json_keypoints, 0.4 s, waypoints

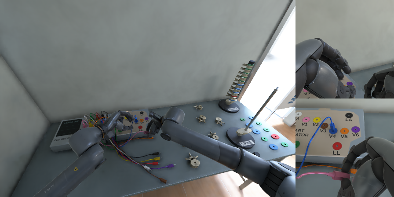R 548 14 111, -27 52 -81, 94 -2 -33, 0, tips 16 34 107, 25 57 108, 6 45 64, -13 42 57. L 528 96 220, 32 -67 -67, -93 -11 -34, 22, tips 17 -28 124, 25 -67 124, 6 -66 125, -13 -41 66. Base. Camera 137 3 668, 80 2 -61, 3 -100 0
{"right": {"points": [580.6, -48.6, 208.5, 538.7, 13.8, 114.3, 558.0, 13.3, 107.6], "thumb": [16.4, 34.2, 106.9], "index": [24.9, 57.4, 108.1], "middle": [5.6, 44.9, 63.7], "ring": [-13.5, 42.2, 56.7]}, "left": {"points": [489.7, 175.9, 301.0, 508.8, 93.6, 213.2, 548.2, 98.1, 227.7], "thumb": [16.9, -27.6, 123.5], "index": [25.3, -66.6, 124.5], "middle": [5.6, -66.1, 124.6], "ring": [-13.1, -40.6, 66.3]}, "base": [0.0, 0.0, 0.000]}

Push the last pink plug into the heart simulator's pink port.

{"right": {"points": [594.8, -43.0, 231.1, 544.0, 29.2, 149.2, 562.7, 31.2, 141.9], "thumb": [19.0, 43.8, 101.9], "index": [24.0, 47.9, 102.9], "middle": [5.6, 44.5, 63.7], "ring": [-13.3, 41.4, 57.1]}, "left": {"points": [494.9, 160.3, 290.1, 514.0, 78.7, 201.6, 553.6, 83.1, 216.2], "thumb": [17.0, -28.1, 123.1], "index": [25.1, -66.4, 124.4], "middle": [5.6, -66.1, 124.7], "ring": [-13.2, -40.6, 66.4]}, "base": [0.0, 0.0, 0.001]}
